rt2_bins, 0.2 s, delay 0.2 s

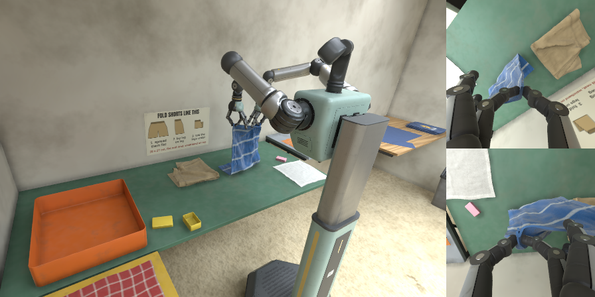R 585 -93 341, 3 0 -100, 1 100 0, 2, tips 0 -13 143, 23 78 145, 0 7 143, -23 83 144. L 583 113 361, 1 1 -100, 70 71 1, 0, tips 0 10 144, 23 -77 146, 0 -8 145, -23 -77 145. Base. Camera -549 945 830, 75 -51 -42, -53 -84 7

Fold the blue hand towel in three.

0 123 128 122 128 128 128 255 128 128 128 128 128 128 128 128 128 128 128 128 123 128 123 127 128 126 255 128 128 128 128 128 128 128 128 128 128 128 128 128 128 128
